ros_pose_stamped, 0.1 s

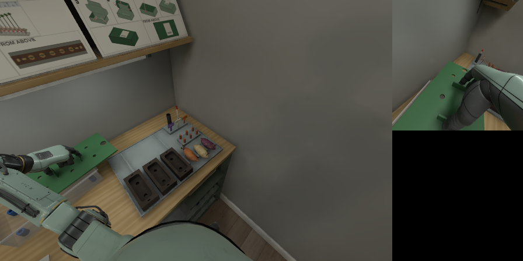R 626 447 162, 25 15 -96, 60 -80 3, 70, tips 20 -4 149, 20 115 150, 8 54 76, -14 52 68. Base. Camera 108 -21 748, 68 -19 -71, -27 -96 0
pose: {position: {x: 0.6263, y: 0.4473, z: 0.1618}, orientation: {x: -0.938, y: -0.313, z: -0.144, w: 0.032}}
gripper: {position: 0.0698}
thumb: {thumb_x: 0.0197, thumb_y: -0.0044, thumb_z: 0.1490}
index: {index_x: 0.0197, index_y: 0.1149, index_z: 0.1505}
middle: {middle_x: 0.0082, middle_y: 0.0540, middle_z: 0.0761}
ring: {ring_x: -0.0135, ring_y: 0.0518, ring_z: 0.0677}
base: {forward: 0.0000, left: 0.0000, turn_left: 0.000}

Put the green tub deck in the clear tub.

pose: {position: {x: 0.6021, y: 0.4933, z: 0.1658}, orientation: {x: -0.936, y: -0.320, z: -0.143, w: 0.033}}
gripper: {position: 0.0548}
thumb: {thumb_x: 0.0220, thumb_y: 0.0376, thumb_z: 0.1489}
index: {index_x: 0.0222, index_y: 0.0749, index_z: 0.1499}
middle: {middle_x: 0.0082, middle_y: 0.0535, middle_z: 0.0764}
ring: {ring_x: -0.0135, ring_y: 0.0511, ring_z: 0.0680}
base: {forward: 0.0003, left: 0.0000, turn_left: 0.000}
